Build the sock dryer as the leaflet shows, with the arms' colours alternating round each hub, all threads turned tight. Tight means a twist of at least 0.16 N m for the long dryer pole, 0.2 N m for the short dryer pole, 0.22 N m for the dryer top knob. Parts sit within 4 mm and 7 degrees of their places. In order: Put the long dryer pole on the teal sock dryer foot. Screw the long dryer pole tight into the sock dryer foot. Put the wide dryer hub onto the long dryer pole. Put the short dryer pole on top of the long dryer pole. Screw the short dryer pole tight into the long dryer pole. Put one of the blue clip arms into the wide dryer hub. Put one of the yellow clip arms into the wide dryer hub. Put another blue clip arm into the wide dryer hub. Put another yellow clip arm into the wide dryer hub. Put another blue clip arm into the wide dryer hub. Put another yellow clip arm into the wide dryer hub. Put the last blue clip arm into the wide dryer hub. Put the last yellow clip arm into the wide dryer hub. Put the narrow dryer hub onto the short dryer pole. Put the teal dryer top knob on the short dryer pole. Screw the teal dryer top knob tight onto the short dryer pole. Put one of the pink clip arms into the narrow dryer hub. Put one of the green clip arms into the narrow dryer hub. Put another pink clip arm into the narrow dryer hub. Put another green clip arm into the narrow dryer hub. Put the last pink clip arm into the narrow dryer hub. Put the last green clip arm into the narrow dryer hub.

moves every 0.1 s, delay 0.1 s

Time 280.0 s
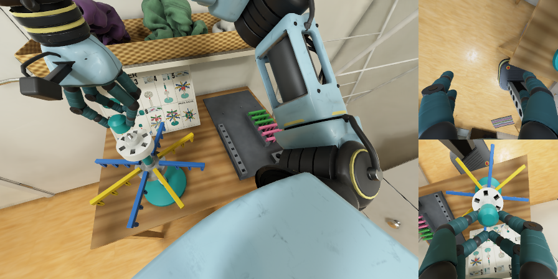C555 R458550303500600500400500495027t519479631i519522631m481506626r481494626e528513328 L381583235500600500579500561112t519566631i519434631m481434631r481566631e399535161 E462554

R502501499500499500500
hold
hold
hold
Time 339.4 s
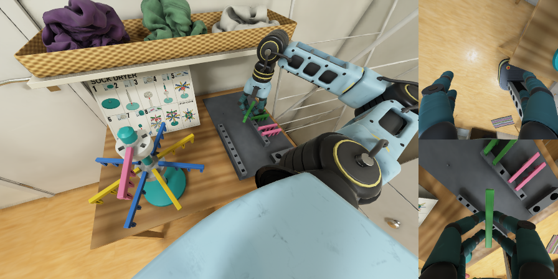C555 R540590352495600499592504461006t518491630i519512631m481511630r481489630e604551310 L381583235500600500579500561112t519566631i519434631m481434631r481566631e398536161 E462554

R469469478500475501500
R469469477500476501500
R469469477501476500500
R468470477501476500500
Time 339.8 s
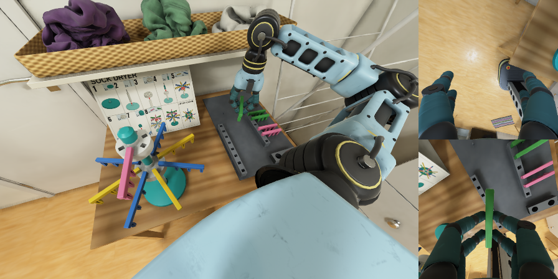C555 R528579345495600499599505490006t518491630i519512631m481511630r481489630e598548317 L381583235500600500579500561112t519566631i519434631m481434631r481566631e398536161 E462554

R468470477501475500500
R468471477501475501500
R468472477501476501500t500516492i500475486
R468472477501476501500e471479519
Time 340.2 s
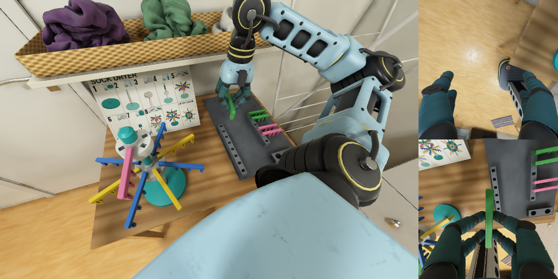C555 R518570338495600499598505517006t518491630i519512631m481511630r481489630e592544324 L381583235500600500579500561112t519566631i519434631m481434631r481566631e398536161 E462554

R468473477500476500500e469478518
R468473477500476500500e467477516
R468474476501476500500e465477514
R467475476501476501500
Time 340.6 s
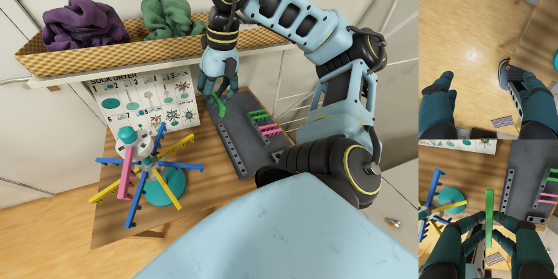C555 R505559329496600499587504549006t518490630i519512631m481511630r481489630e577534332 L381583235500600500579500561112t519566631i519434631m481434631r481566631e398536161 E462554

R467475475501476501500
R466477475501476501500
R466478474501476501500
R465479474501476500500e461474499
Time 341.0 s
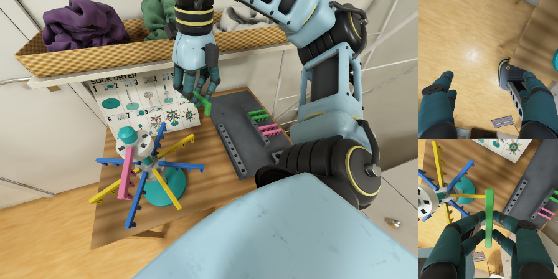C555 R492551320496600500569503573006t518490630i519512631m481511630r481489630e563527335 L381583235500600500579500561112t519566631i519434631m481434631r481566631e398536161 E462554

R465480473501476500500e461472495
R464482473501476500500e460475493
R463484472501476501500e460477491
R461487471500476501500e460477487
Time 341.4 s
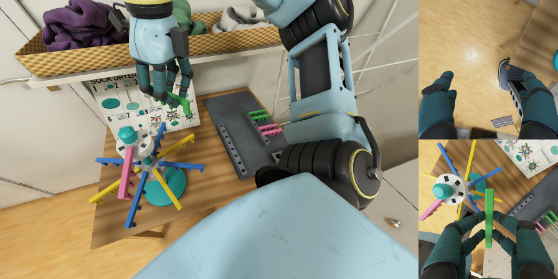C555 R481544312497600500547501588006t518490630i519512631m481511630r481489630e552519334 L381583235500600500579500561112t519566631i519434631m481434631r481566631e398536161 E462554

R460490470501476501500e458480485
R460493470501476500500e455487485
R460496470501476500500e454492485
R461498471501476500500
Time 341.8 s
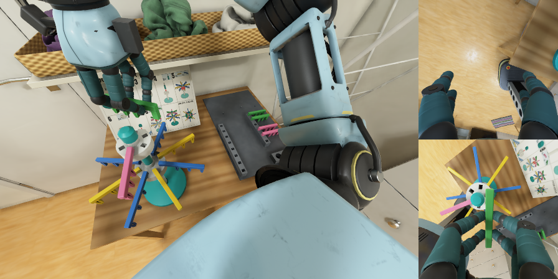C555 R466541302498600500519500598006t518490630i519512631m481511630r481489630e537511329 L381583235500600500579500561112t519566631i519434631m481434631r481566631e398536161 E462554

R463500472501476501500
R467502475501476501500
R470505478500475500500e469499482
R475508483500475500500i500474485e477497483
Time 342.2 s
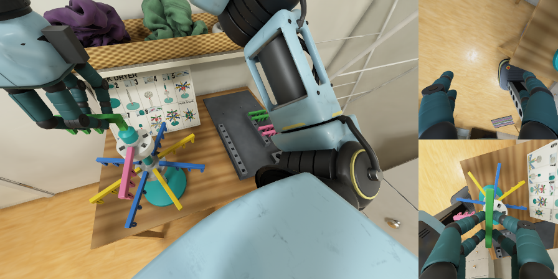C555 R453541292498600501489499599006t518490630i519512631m481511630r481489630e521510323 L381583235500600500579500561112t519566631i519434631m481434631r481566631e398536161 E462554

R480512487501476500500e482499487
R488517493501476500500
R494521498501476500500
R499523501500477500500
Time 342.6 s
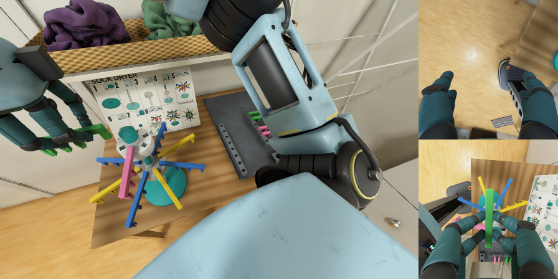C555 R445547288499600501456499590006t518490630i519512630m481511630r481489630e513511319 L381583236500600500579500561112t519566631i519434631m481434631r481566631e398536162 E462554

R501523502501480500500
R501522501500485500500
R501520500500491499500
R501513500500496500500
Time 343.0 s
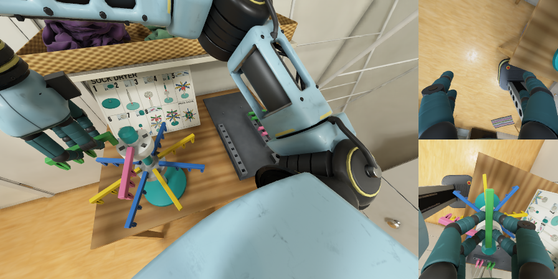C555 R445554288499600502439498580006t518490630i519512630m481511630r481489630e512515321 L381583235500600500579500561112t519566631i519434631m481434631r481566631e398536161 E462554

hold
hold
R502499500500500500500
hold
hold
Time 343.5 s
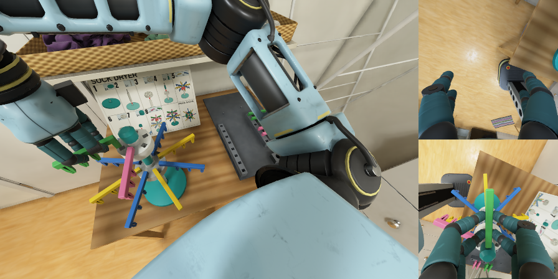C555 R445557288500600502437498578006t518490630i519512630m481511630r481489630e512517322 L381583235500600500579500561112t519566631i519434631m481434631r481566631e398536161 E462554

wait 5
R503500501
hold
hold
Rt500515493
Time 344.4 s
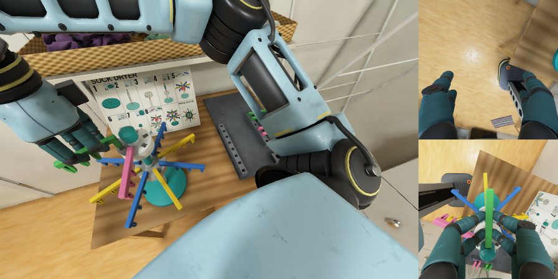C555 R445557289500600502438499578006t518490630i519512630m481511630r481489630e512517322 L381583235500600500579500561112t519566631i519434631m481434631r481566631e398536161 E462554

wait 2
R502500499501499500500
R503500498501497499500
R504501498501497499500
R503503498501498499500
R502504499
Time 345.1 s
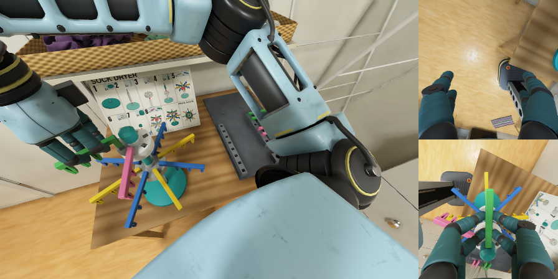C555 R446557288501600503436498577006t518490630i519512630m481511630r481489630e512517322 L381583235500600500579500561112t519566631i519434631m481434631r481566631e398536161 E462554

R502504500
R502504500
R502503500
R501503500
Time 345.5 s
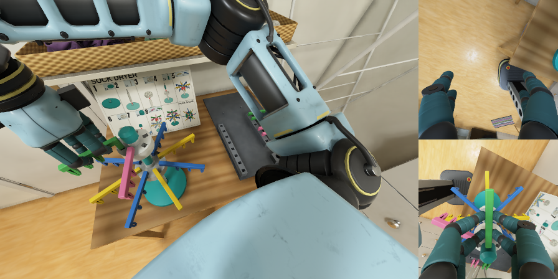C555 R446559288501600503435498576006t518490630i519512630m481511630r481489630e512517322 L381583235500600500579500561112t519566631i519434631m481434631r481566631e398536161 E462554

R501502500
R501502500
R502502500
R502504500
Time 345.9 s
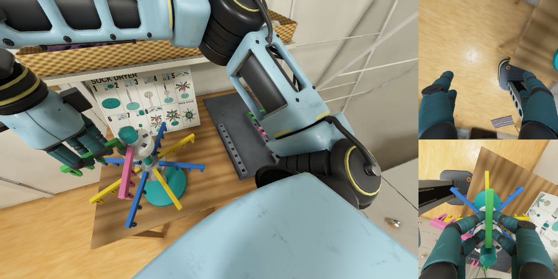C555 R446560288501600503435498576006t518490630i519512630m481511630r481489630e512518322 L381583235500600500579500561112t519566631i519434631m481434631r481566631e398536161 E462554

R502505500
R502506500
R502506500
R502506499
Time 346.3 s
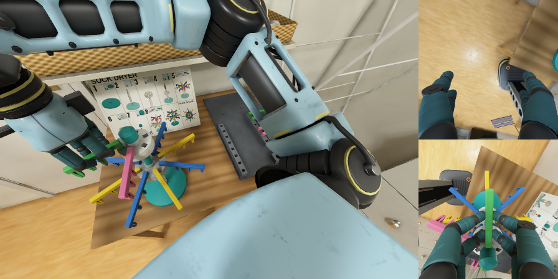C555 R446561288501600503435498576006t518490630i519512630m481511630r481489630e512518323 L381583235500600500579500561112t519566631i519434631m481434631r481566631e398536161 E462554

R502506500
R502505500
hold
hold
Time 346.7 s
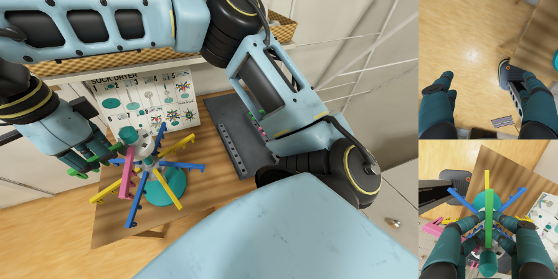C555 R446564288501600503435498576006t518490630i519512630m481511630r481489630e512519323 L381583235500600500579500561112t519566631i519434631m481434631r481566631e398536161 E462554

hold
R502499500t500511495i500479489m500481490r500518491
Rt500504498i500493497m500493497r500506497
Rt500499500i500501500m500501500r500499500
Rt500497500i500503500m500503500r500497500
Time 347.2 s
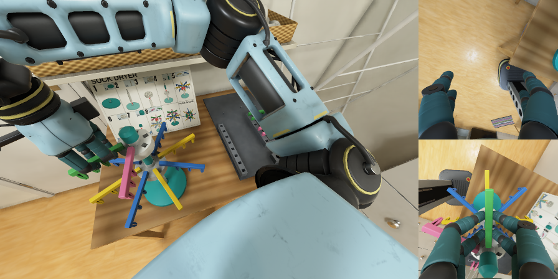C555 R446564288501600503435498576007t518489630i519513631m481512631r481488630e512519323 L381583235500600500579500561112t519566631i519434631m481434631r481566631e398536161 E462554

R502499500t500495500i500505500m500505500r500496500
R502497500t500489500i500510500m500510500r500490500
R501488499t500491500i500507500m500507500r500492500
R502478500i500504500
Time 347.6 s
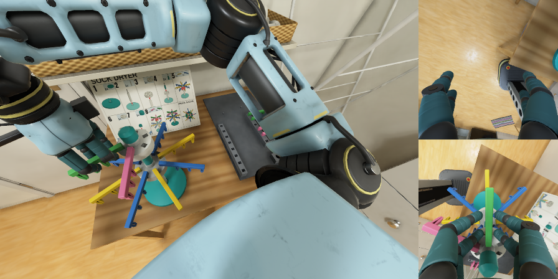C555 R446563288501600503435498576026t518479631i519521631m481521631r481480630e511519323 L381583235500600500579500561112t519566631i519434631m481434631r481566631e398536161 E462554

R506469502500503501500e505486494
R513464506500507501500r500499500e512483497 Le500498500
R526465512500516501500
R539470519499525501500
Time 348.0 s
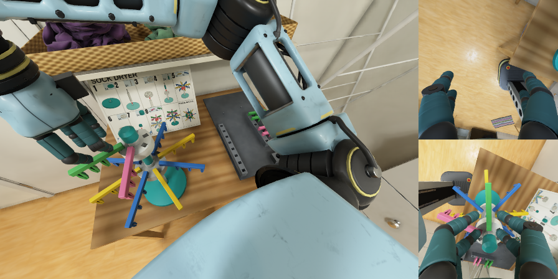C555 R450551290500600503442498581028t518478631i519522631m481522631r481478630e516514323 L381583235500600500579500561112t519566631i519434631m481434631r481566631e399535161 E462554

R550480526499533502500
R556490529499538502500
R560502531499541501500e564503519
R561513532499544501500e568508516
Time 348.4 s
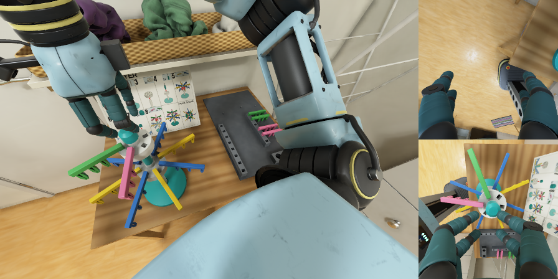C555 R465546298498600502475497597028t518478631i519522631m481522631r481478630e530512328 L381583235500600500579500561112t519566631i519434631m481434631r481566631e398535161 E462554

R562523532498545501500e571516513
R562529532498546501500e571523508
R561535531498546500500
R559538530499546500500
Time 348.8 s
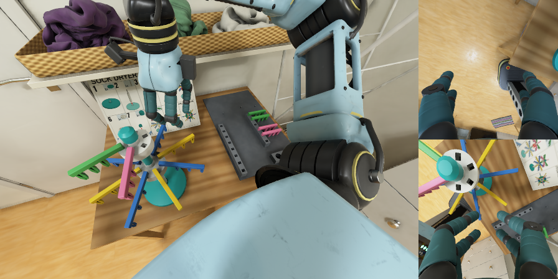C555 R486554309497600501530500595028t518478631i519522631m481522631r481478630e555517333 L381583235500600500579500561112t519566631i519434631m481434631r481566631e398535161 E462554

R557541529499545500500
R556542529498544500500
R556544528498544500500
R556545528498544499500
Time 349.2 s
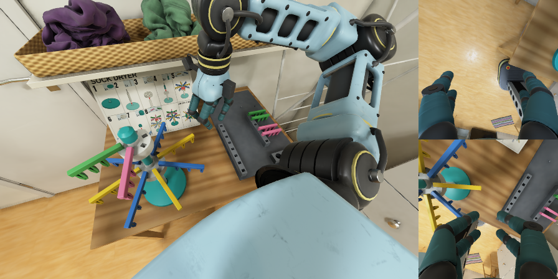C555 R508570321496600500580503560028t518478631i519522631m481522631r481478630e584535328 L381583235500600500579500561112t519566631i519434631m481434631r481566631e398535161 E462554

R556544528498544499500
R556544528499544499500
R556543529499545499500
R557543529499545499500e533538450
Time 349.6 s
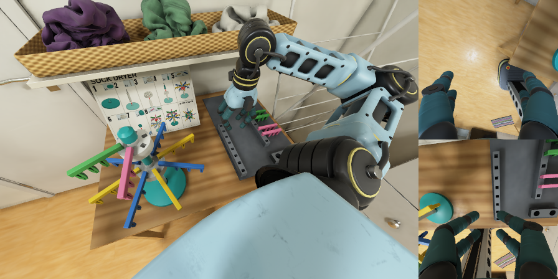C555 R525584330495600499598505517028t518478631i519522631m481522631r481478630e598548318 L381583235500600500579500561112t519566631i519434631m481434631r481566631e398535161 E462554

R557542529498545499500
R557541529498545500500
R558540529498545499500e515518459
R559538530498545499500e511514465
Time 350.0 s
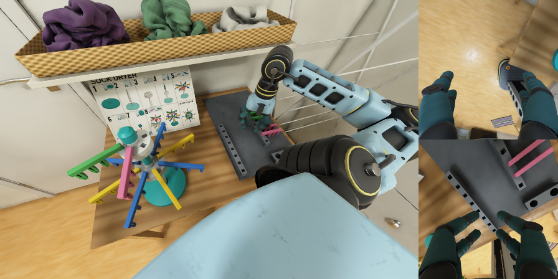C555 R548600342494600498590505456028t518478631i519522631m481522631r481478630e609561296 L381583235500600500579500561112t519566631i519434631m481434631r481566631e398535161 E462554

R559538529498545499500e506512473
R558537529498545499500e504507480
R554535527498541499500e502504488
R547532523498535498500e501502494
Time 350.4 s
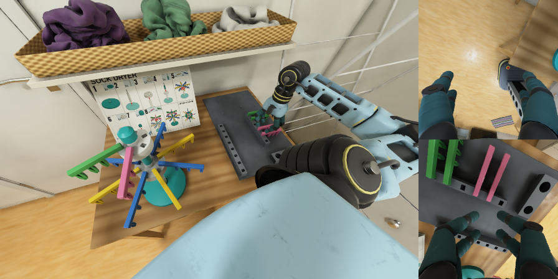C555 R565612351493600498559502420028t518478631i519522631m481522631r481478630e611564290 L381583236500600500579500561112t519566631i519434631m481434631r481566631e398535161 E462554

R535527517499526498500e500502498
R524524512500518499500
R513522506500510499500
R506520502
